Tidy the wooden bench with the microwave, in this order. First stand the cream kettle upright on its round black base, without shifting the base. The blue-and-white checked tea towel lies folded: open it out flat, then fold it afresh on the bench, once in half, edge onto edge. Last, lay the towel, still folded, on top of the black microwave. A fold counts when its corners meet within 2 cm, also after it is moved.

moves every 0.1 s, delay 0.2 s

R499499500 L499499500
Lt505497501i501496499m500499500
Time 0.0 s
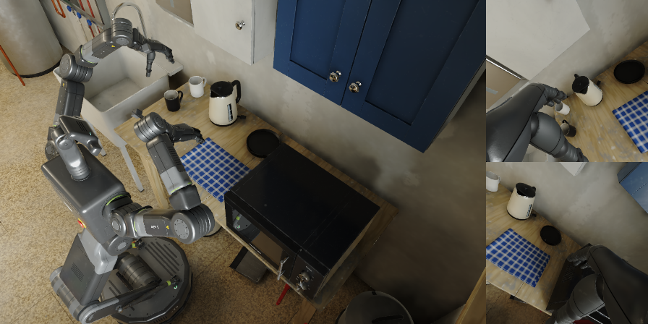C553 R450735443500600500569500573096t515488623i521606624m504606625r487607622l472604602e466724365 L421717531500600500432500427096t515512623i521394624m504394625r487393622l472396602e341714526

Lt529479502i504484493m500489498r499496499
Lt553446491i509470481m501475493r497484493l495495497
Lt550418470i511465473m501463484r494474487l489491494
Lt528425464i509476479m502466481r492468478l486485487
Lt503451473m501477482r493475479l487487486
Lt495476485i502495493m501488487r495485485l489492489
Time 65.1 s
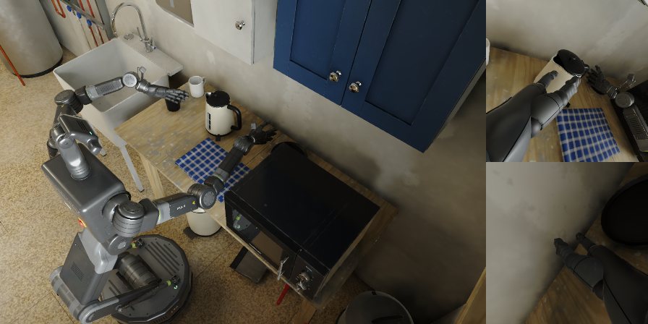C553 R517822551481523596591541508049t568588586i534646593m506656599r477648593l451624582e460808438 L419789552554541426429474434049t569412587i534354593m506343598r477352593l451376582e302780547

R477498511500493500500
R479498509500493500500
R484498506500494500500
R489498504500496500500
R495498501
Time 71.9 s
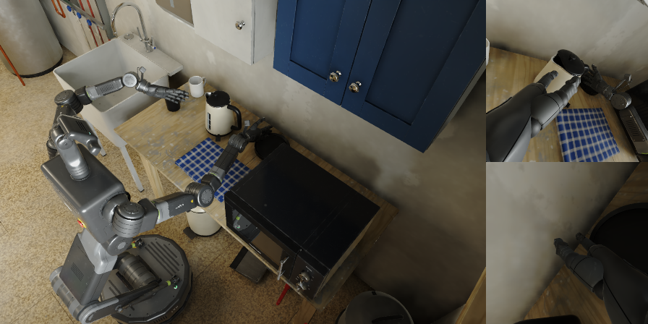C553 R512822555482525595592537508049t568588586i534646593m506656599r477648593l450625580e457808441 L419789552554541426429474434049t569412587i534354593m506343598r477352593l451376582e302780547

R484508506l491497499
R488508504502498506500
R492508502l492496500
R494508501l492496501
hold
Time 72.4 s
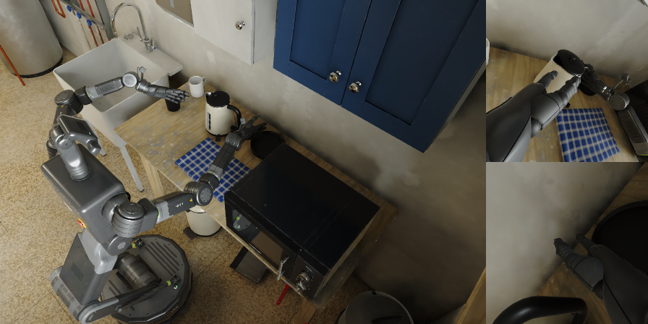C553 R505822559476525594592537514049t568588586i534646593m506656599r477648593l449627576e456808442 L419789552554541426429474434049t569412587i534354593m506343598r477352593l451376582e302780547

hold
R493508502502499505500l492495502
R490508503l492495502
R487507505502498506500l492495502
R486507506503497506500
R486507505
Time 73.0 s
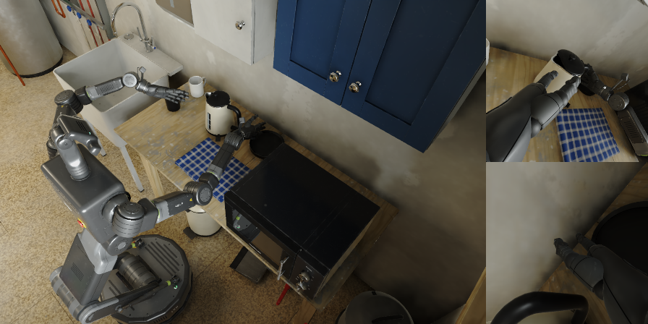C553 R503823560475526593592537515049t568588586i534646593m506656599r477648593l450627577e455808443 L419789552554541426429474434049t569412587i534354593m506343598r477352593l451376582e302780547

R488507504502498505500l492496501
R492506501l492496501
R496504498502499506500
R500500495
R503496493l492497499
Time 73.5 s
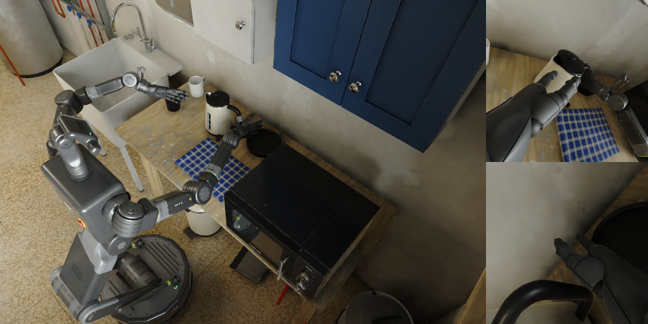C553 R500822561472525593591538517049t568588586i534646593m506656599r477648593l450626578e455808443 L419789552554541426429474434049t569412587i534354593m506343598r477352593l451376582e302780547

R503489491503499503500l493498498
R501482489504498501500l494500496
R500478487505497498500l501501498
R499480487506497495500l506502500
R499489486508497492500l507502501
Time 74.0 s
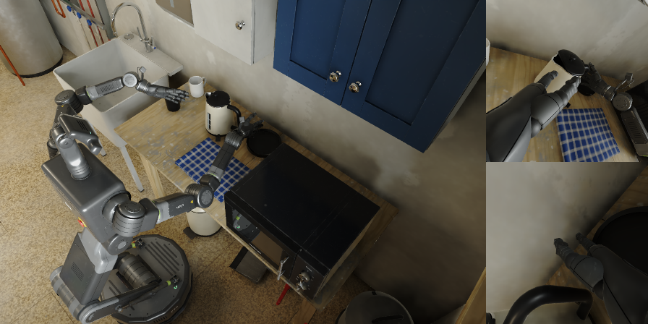C553 R502817558470521593590538521049t568588586i534646593m506656599r477648593l442622581e457810440 L419789552553541426429474434049t569412587i534354593m506343598r477352593l451376582e302780547

R499496486511497490500l505502499
R499501485512496489500
R499502486512496489500l501501499e508509478
R499502487510497490500e509503481
R500502490507498493500e508501486
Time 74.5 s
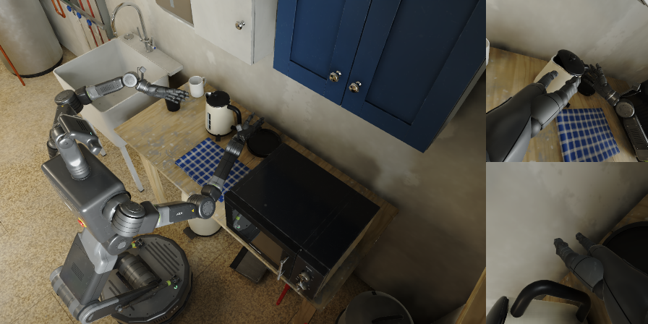C553 R501814552467512594593519531049t568588586i534646593m506656599r477648593l450622584e458817431 L419789552553541426429474434049t569412587i534354593m506343598r477352593l451376582e302780547

R500499494504499496500e505499493
R500500497
hold
hold
hold
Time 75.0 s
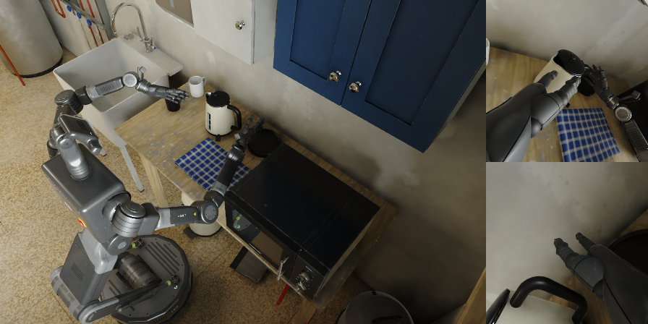C553 R501814549465507594594508534049t568588586i534646593m506656599r477648593l451623583e461817425 L419789552554541426429474434049t569412587i534354593m506343598r477352593l451376582e302780547

Rt500501500m500502498l500502498
Rt498505497i498500501r501500500
Rt494510492i495498503m499500499r502499502l502501499
Rt491513490i493498503m499497503r504498503l505500502
Rt490511492m499497504r504497504l508499503
Rt494506496i497499501r503498503l507499503
Rt494503499m500499502
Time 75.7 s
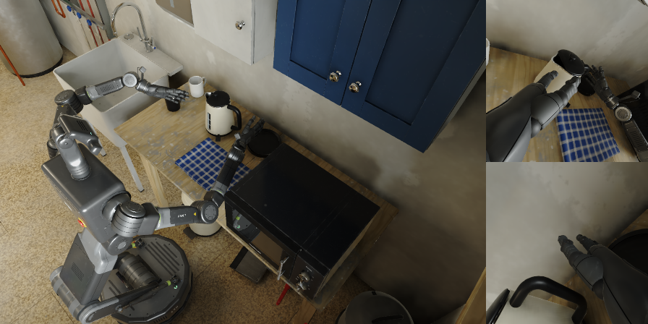C553 R501814549465507594594508534039t564597579i530645596m505656599r479647595l453624582e462817425 L419789552554541426429474434049t569412587i534354593m506343598r477352593l451376582e302780547

Rt497501500i499497503m500498501l502500500
Rt500499501i498482513m500490508r501496504l501499501
Rt505496502i497458516m500465517r502479514l502491508
Rt508494503i497452507m500445512r504454515l505471514
Rt506495503i498460497m500448502r504446504l506458508
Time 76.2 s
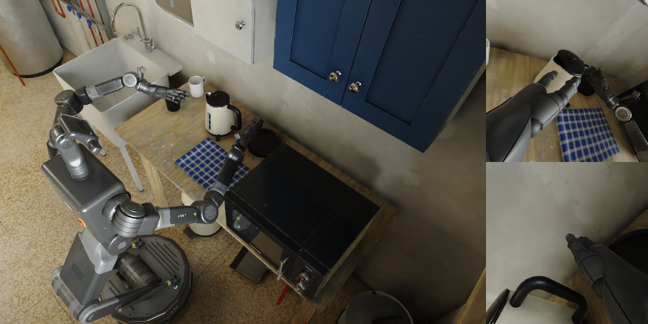C553 R501814549465507593594508534027t556603576i526639601m505650604r482644598l460623585e461817425 L419789552554541426429474434049t569412587i534354593m506343598r477352593l451376582e302780547

Rt505496502i499479494m500465493r503457494l506459497
Ri500490497m500485494r501478492l503475493
Ri500495497
Rl501496498
R499499501l501498499
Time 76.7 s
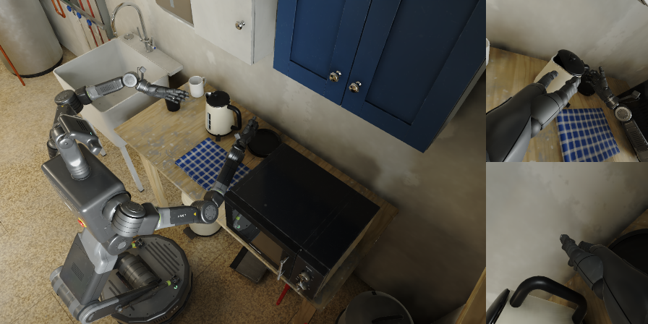C553 R501814549465507593594508534000t564596579i523583607m505586612r487581606l467573593e461817425 L419789552554541426429474434049t569412587i534354593m506343598r477352593l451376582e302780547

R498499506
R497498513
R495498519
R493499522
R492499521
